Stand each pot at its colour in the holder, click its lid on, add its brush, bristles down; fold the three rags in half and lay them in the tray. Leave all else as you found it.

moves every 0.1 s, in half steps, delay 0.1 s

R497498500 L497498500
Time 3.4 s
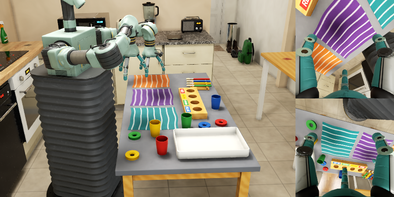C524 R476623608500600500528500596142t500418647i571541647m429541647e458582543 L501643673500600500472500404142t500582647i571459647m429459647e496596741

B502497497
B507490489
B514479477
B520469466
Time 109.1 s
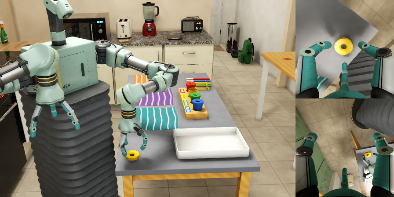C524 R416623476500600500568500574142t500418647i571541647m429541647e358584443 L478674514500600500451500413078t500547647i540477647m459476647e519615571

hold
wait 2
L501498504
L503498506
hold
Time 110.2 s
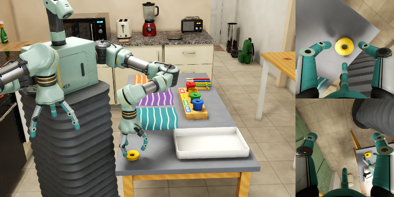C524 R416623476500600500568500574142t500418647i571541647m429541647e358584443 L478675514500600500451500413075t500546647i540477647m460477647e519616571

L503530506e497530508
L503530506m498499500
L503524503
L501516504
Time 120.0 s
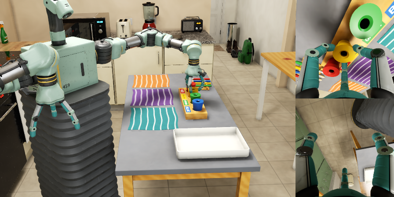C524 R416623476500600500568500574142t500418647i571541647m429541647e358584443 L561665648501600500451500413052t500531646i530481646m469481645e500596682

L499518501
hold
Lt500478491i471518486m529518487
L497516503
hold
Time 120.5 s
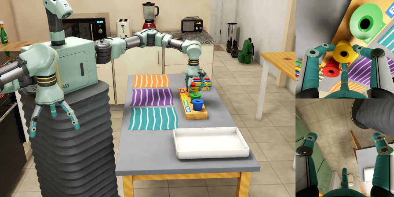C524 R416623476500600500568500574142t500418647i571541647m429541647e358584443 L561665648501600500451500413052t500531645i530482646m469482645e500596681

hold
L497508503
L497498503
L499490501
L499480501e500506500
L497472500
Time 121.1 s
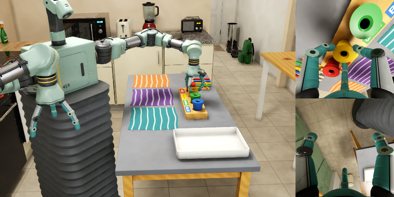C524 R417623476500600500568500574142t500418647i571541647m429541647e358584443 L562665648500600500451500413052t500531645i530482646m468482645e500596682

L496470501
L494476500
hold
hold
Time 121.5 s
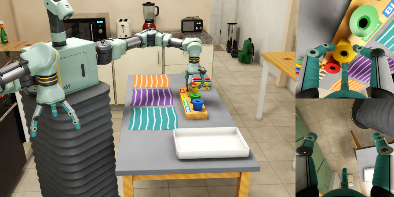C524 R416623476500600500568500574142t500418647i571541647m429541647e358584443 L561661648500600500451500413052t500531645i530482646m468482645e499596682

hold
hold
hold
hold
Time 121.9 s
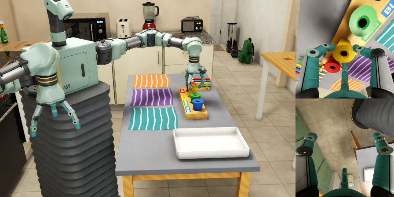C524 R417623476500600500568500574142t500418647i571541647m429541647e358584443 L561661648500600500451500413052t500531645i530482646m468482645e500596682

L497504500
L497512500
L497520500
L497520500
hold
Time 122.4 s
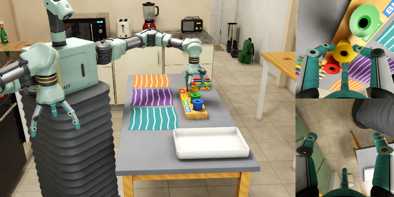C524 R417623476500600500568500574142t500418647i571541647m429541647e358584443 L561664648500600500451500413052t500531645i530482646m468482645e500597682

hold
L497498500
hold
hold
L497498500t500489496i485510495m516509495
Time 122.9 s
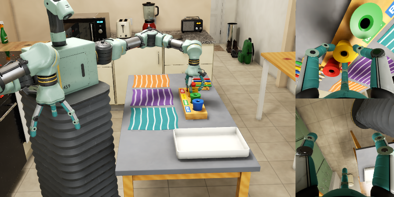C524 R417623476500600500568500574142t500418647i571541647m429541647e358584443 L561665648500600500451500413056t500533646i531481646m467481646e500597682

Lt500501500i499500500m501500500
Lt500501500i501499500m499499500
Lt500502500i502499500m498499500
Lt500503500i503499500m497499500
Lt500510500i507497500m493496500
Lt500511500i507496500m492495500
Lm496497500
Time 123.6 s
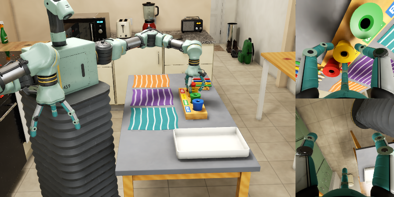C524 R417623476500600500568500574142t500418647i571541647m429541647e358584443 L561665648500600500451500413070t500542646i537478646m461478646e500597682

Lt500504501m500500501
hold
Li501500500
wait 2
L497488500
L497476500t500496500i497502501m504502500
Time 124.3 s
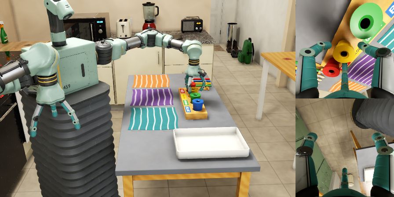C524 R417623476500600500568500574142t500418647i571541647m429541647e358584443 L561665648500600500451500413075t500546647i539477646m461477647e500597682

L499462499500498500500t500495500i496503501
L501454499500494500500t500495500i496503500m505503500
L503456497500482500500t500495500i495503500m504502500
L507464496500472500500t500494499i492504498m508505498
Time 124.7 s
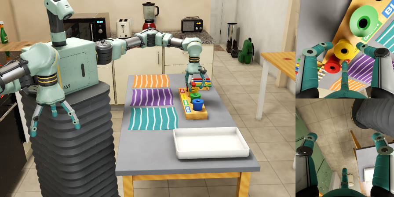C524 R417623476500600500568500574142t500418647i571541647m429541647e358584443 L562659648500600500453500412065t500541647i536480647m465480647e500596682

L509472495500464500500t500498500i498501500m502501500
L512474495500460500500
L510474496500458500500
L510474496501460499500
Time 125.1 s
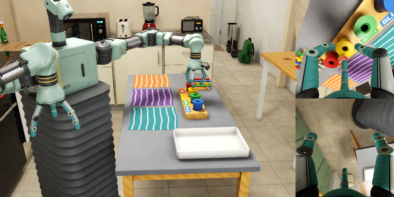C524 R417623476500600500568500574142t500418647i571541647m429541647e358584443 L564655647500600500472500404059t500538647i532481647m468482647e502596680

L509476498501464499500
L507480496500470500500
L506484497500478500500
L503488497500486500500
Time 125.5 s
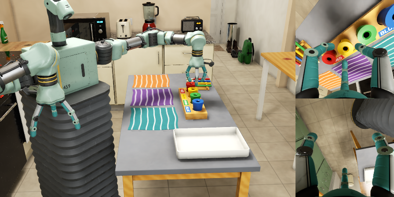C524 R417623476500600500568500574142t500418647i571541647m429541647e358584443 L566651646500600500492500400059t500538647i533481647m468481647e503596679

L500492500500492500500
hold
hold
hold
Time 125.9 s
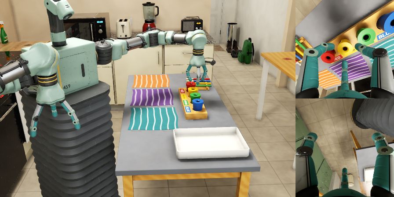C524 R417623476500600500568500574142t500418647i571541647m429541647e358584443 L566651646499600500498500400059t500538647i533481647m468481647e503596678

B498502500
B493508502
B486517504
B478527506
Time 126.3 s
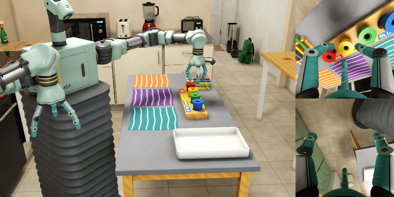C524 R417623479500600501567500574142t500418647i571541647m429541647e359584447 L566650650500600501498501400059t500538647i533481647m468481647e503596683

L498502513499500499500 B470535507
B464541509
B460546511
B457550512
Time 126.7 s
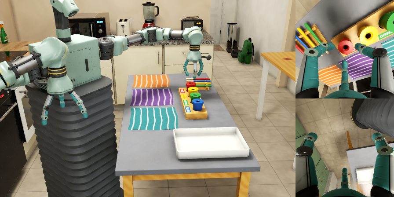C524 R420622503500600500565500576142t500418647i571541647m429541647e363584468 L564651678500600500501500400059t500538647i533481647m468481647e500596708

B456552511
L500498497 B456552511
B458550511
B461546511
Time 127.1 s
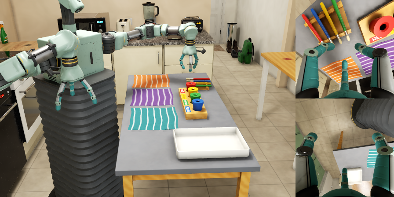C524 R424623532500600500563500578142t500418647i571541647m429541647e368584495 L563651711500600500504500400059t500538647i533481647m468481647e497596739

B465540509
B471534508
B478526506
B486517504
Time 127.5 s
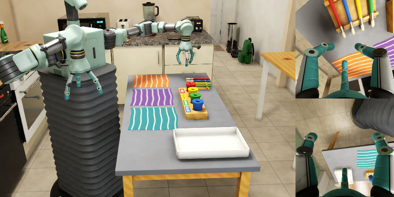C524 R426622552500600500561500579142t500418647i571541647m429541647e370584513 L560651735500600500506500400059t500538647i533481647m468481647e495596761

B493507501
hold
hold
hold
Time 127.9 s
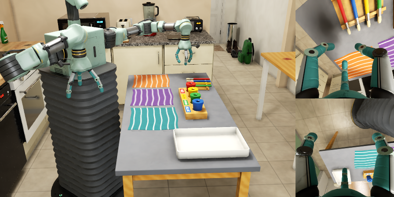C524 R426623553500600500561500579142t500418647i571541647m429541647e370584516 L560650736500600500506500400059t500538647i533481647m468481647e494596764

hold
hold
hold
hold
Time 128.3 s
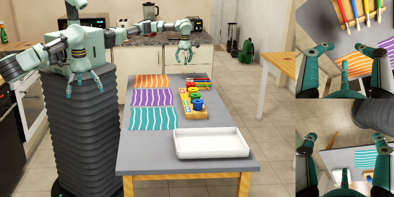C524 R426622555500600500561500579142t500418647i571541647m429541647e371584516 L560651738500600500506500400059t500538647i533481647m468481647e494596764

hold
L499496496500496500500t500496500i497502500m503502500
L502498496500490500500t500488500i490506500m511506500
L504500496500482500500t500488500i489506500
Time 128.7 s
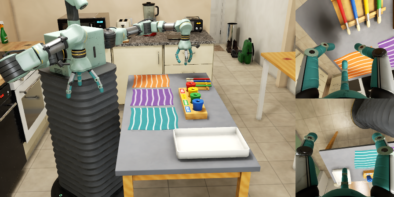C524 R426623554500600500561500579142t500418647i571541647m429541647e370584516 L560651737500600500508500400051t500533647i529483647m471483647e494596763

L509502492500474500500t500494498i491505497m509505497
L513502488500466500500t500497500i498501500m503502500
L516504485500460500500t500494498i493504497m507504497
L518504484501456499500t500486495i484509493m516510493
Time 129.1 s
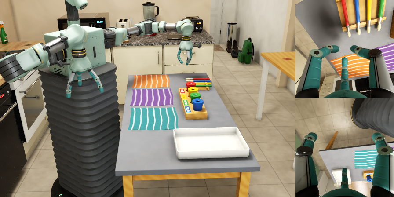C524 R426623554500600500561500579142t500418647i571541647m429541647e370584516 L562652735500600500526500403032t500524646i521488646m480488646e497597761

L518504484501454499500t500498499i498501499m503502499
L519504483500454497500t500506502i506497503m493496503
L519504483499452499500t500508504
L519504483499452499500t500504502
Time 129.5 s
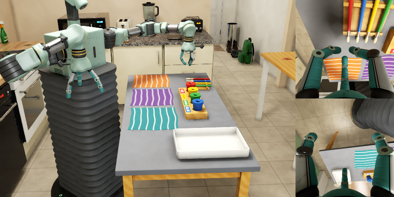C524 R426623554500600500561500579142t500418647i571541647m429541647e370584516 L566653732500600500551500414030t500524646i520489645m481489646e500598758

L518506484500454500500
L518506484500454500500
L518506484500454500500
L519504483500454500500
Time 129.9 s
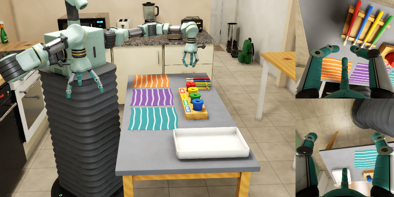C524 R426623554500600500561500579142t500418647i571541647m429541647e370584516 L569655730500600500573500431033t500525647i521488646m478488646e503599755

L519504483500454500500
L519504483501454499500
L518504484501452499500
L518504484500452497500
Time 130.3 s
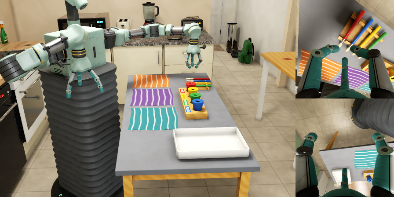C524 R426623554500600500561500579142t500418647i571541647m429541647e370584516 L573656727500600500589500454033t500525647i521488646m478488646e507600751

L518504484499454499500
L519506483500454500500
L519506483500454500500
L519504483500454500500
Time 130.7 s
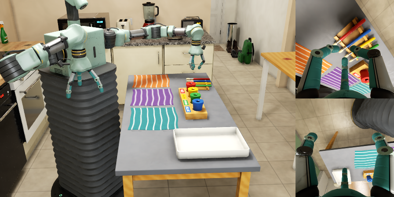C524 R426623554500600500561500579142t500418647i571541647m429541647e370584516 L577657724500600500598500480033t500525647i521488646m478488646e510602747

L518504484500454500500
L518504484500454500500
L518504484501452499500
L518504484501452499500
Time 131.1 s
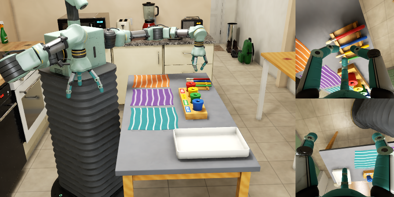C524 R426623554500600500561500579142t500418647i571541647m429541647e370584516 L581659721500600500600500508033t500525647i521488646m478488646e513603742

L518504484500454500500
L516506485499456499500
L513508488499460499500
L510516491501470499500
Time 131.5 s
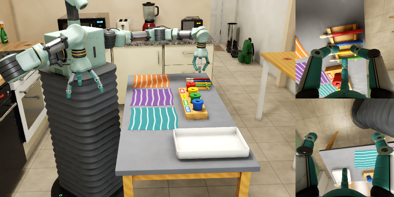C524 R426623554500600500561500579142t500418647i571541647m429541647e370584516 L584660719500600500594500534033t500525647i521488646m478488646e516604738

L506524492501480499500
L503530494
L500530497
L499518499
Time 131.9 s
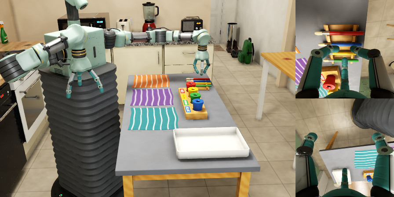C524 R426623554500600500561500579142t500418647i571541647m429541647e370584516 L585665718500600500591500542033t500525647i521488646m478488646e517607736

L497508500
hold
hold
hold
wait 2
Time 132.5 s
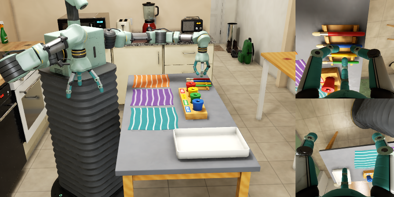C524 R426623554500600500561500579142t500418647i571541647m429541647e370584516 L585667718500600500591500542033t500525647i521488646m478488646e517607736

L496496501
hold
L496496501
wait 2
L493506501
L489516502
L484528503
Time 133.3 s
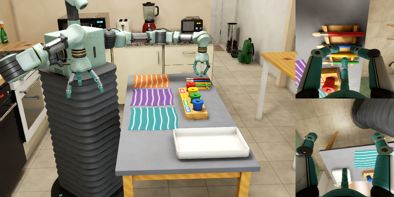C524 R426623554500600500561500579142t500418647i571541647m429541647e370584516 L585668718500600500591500542033t500525647i521488646m478488646e516608736

L484534503
L489536502
L493536501
L496532501
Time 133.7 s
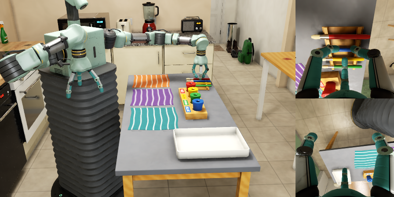C524 R426623554500600500561500579142t500418647i571541647m429541647e370584516 L583674719500600500591500542033t500525647i521488646m478488646e515610738

R497498500 L496528501
L496516498
hold
hold
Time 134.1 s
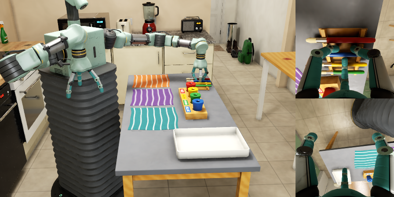C524 R426623554500600500561500579142t500418647i571541647m429541647e370584516 L583679719500600500591500542033t500525647i521488646m478488646e515612737

hold
hold
hold
Lt500496500i497501500m503502500
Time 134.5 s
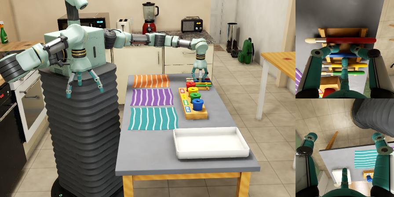C524 R426623554500600500561500579142t500418647i571541647m429541647e370584516 L583679719500600500591500542033t500525647i521488646m478488646e515612737

Lt500495500i497502500m504502500
Lt500495500i496502500
Lt500495500i497502500m504502500
Lt500495500i496502500m504502500
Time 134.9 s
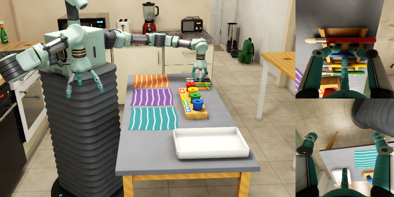C524 R426623554500600500561500579142t500418647i571541647m429541647e370584516 L583679719500600500591500542025t500519647i518490646m482490646e515612737

Lt500495500m504502500
Lt500495500i496502500m504503500
Lt500500499i496502500m499500500
Lt500501499i496502500
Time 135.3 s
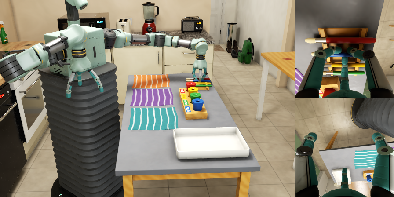C524 R426623554500600500561500579142t500418647i571541647m429541647e370584516 L583679719500600500591500542017t500514647i515492647m484491647e515612737

Lt500501500i496502500m500500499
Li495502500
Li498501499m503501499
Lt500496498i494503496m508504497
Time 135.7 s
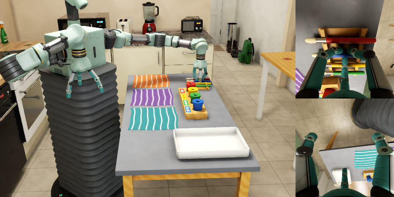C524 R426623554500600500561500579142t500418647i571541647m429541647e370584516 L583679719500600500591500542016t500516647i511494647m482490647e515612737

Lt500492496i490506493m513507494
Lt500490495i487507492m515508492
Li489504494
Li491500497m515510492
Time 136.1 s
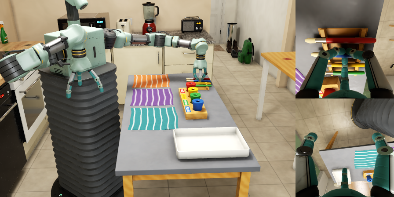C524 R426623554500600500561500579142t500418647i571541647m429541647e370584516 L583679719500600500591500542008t500511644i507500643m484491646e515612737

Li492499497
hold
Li491499497
hold
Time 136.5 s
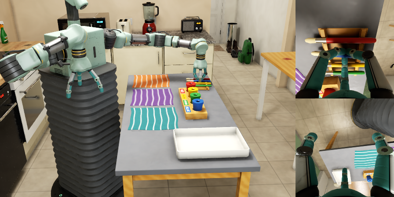C524 R426623554500600500561500579142t500418647i571541647m429541647e370584516 L583679719500600500591500542008t500511644i507499643m484491647e515612737

L497492500
L497482500i491498497m514510492
L497472500
L497464500
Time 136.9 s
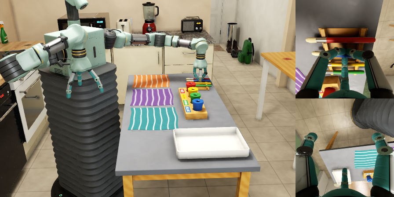C524 R426623554500600500561500579142t500418647i571541647m429541647e370584516 L583677719500600500591500542008t500511644i507499644m484491647e515611738

L497456500i491497496
L496442498499500501500
L495432491496502498500
L497424479489508494500
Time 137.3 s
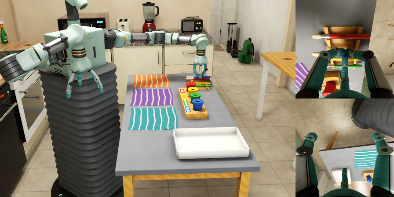C524 R426623554500600500561500579142t500418647i571541647m429541647e370584516 L583669718500600500591500541008t500511644i507499643m484491647e515608739

L496426463484516488500t500495498i491496497m515511491
L495432447477522483500
L496438439473526479500
L496442433470528479500
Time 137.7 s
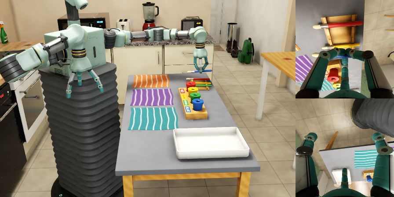C524 R426623554500600500561500579142t500418647i571541647m429541647e370584516 L583657710508599488595496531008t500510645i507498643m484491647e512605743

L496444433470528479500t500494497i492503495m515508492
L496444433468528480500
L496446433468528480500
L495450432470528479500i491501496
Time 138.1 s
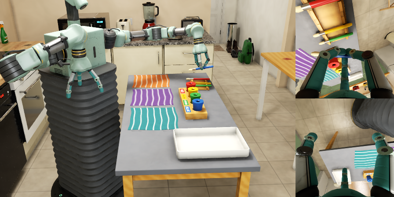C524 R426623554500600500561500579142t500418647i571541647m429541647e370584516 L584648699516593468598489517008t500510645i507500643m484491647e510604746

L492454429470528479500
L489460429470528479500
L488464427469528477500
L487470426469528477500
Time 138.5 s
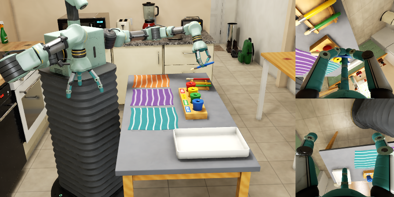C524 R426623554500600500561500579142t500418647i571541647m429541647e371584516 L583641686520584450598478503008t500510645i507500643m484491647e509604748

L484476423470528479500i491500496m514510492e499506501
L481480420468528480500
L479486417468528480500
L477490415469528477500
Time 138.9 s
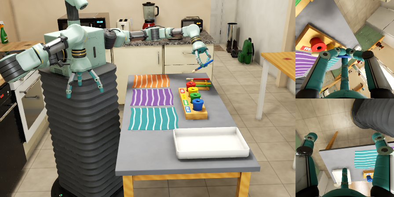C524 R426623554500600500561500579142t500418647i571541647m429541647e371584516 L580638672520571432594466492008t500510645i507499643m484491647e508606748

L477494415469528477500
L477494415470526479500
L476496414470526479500
L476496414470528479500
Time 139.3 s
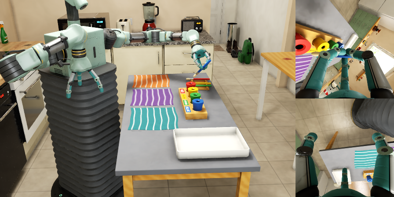C524 R426623554500600500561500579142t500418647i571541647m429541647e371584516 L577637657516555418587452485008t500510645i507499643m484491647e510610746

L476496414470528479500
L477498415470528479500i490499496m513511492
L476498414470528479500
L476498414468528480500
